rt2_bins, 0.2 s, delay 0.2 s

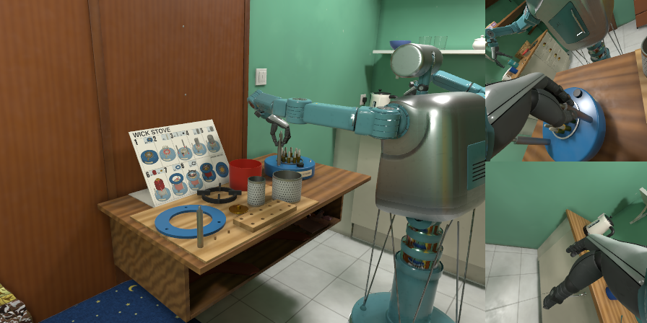R 423 -521 283, 0 0 -100, 88 -48 0, 96, tips 15 -12 123, 21 106 124, 4 106 125. L 570 251 172, -1 -2 -100, 58 81 -2, 10, tips 17 -32 124, 22 -56 126, 4 -59 125. Base. Camera -561 1283 538, 77 -56 -29, -58 -81 2

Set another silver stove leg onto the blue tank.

0 128 128 128 128 128 128 0 128 128 128 128 128 128 128 128 128 128 128 128 128 128 128 202 128 131 128 128 124 128 128 125 128 128 128 128
